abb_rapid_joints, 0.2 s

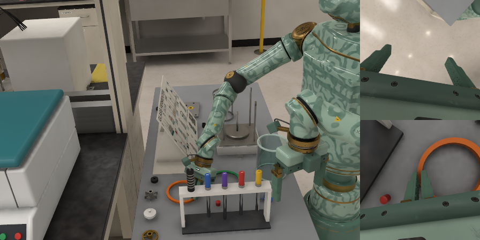R joints 62 19 -94 65 -137 46 13, 559 -68 21, 37 27 -89, 58 -81 -1, 6. L joints 92 70 -72 110 143 -132 9, 411 368 369, 0 1 -100, -99 -17 0, 110. Torso joints 399. Base. Camera 821 1002 982, -18 -85 -50, -97 24 -6
T_ROB_R: MoveAbsJ [62.5,18.6,-93.9,65.3,-137.2,46.5,12.7], vmax, fine, tool0;
T_ROB_R: g_MoveTo 6.4;
T_ROB_L: MoveAbsJ [91.9,70.0,-72.4,110.2,142.8,-132.4,8.6], vmax, fine, tool0;
T_ROB_L: g_MoveTo 110.0;
Set_torso [399.3];
Set_base [0.0,0.0,0.0];

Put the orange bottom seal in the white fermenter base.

T_ROB_R: MoveAbsJ [65.4,21.0,-94.0,71.0,-138.0,50.4,13.8], vmax, fine, tool0;
T_ROB_R: g_MoveTo 0.0;
Set_base [0.0,-0.2,0.0];
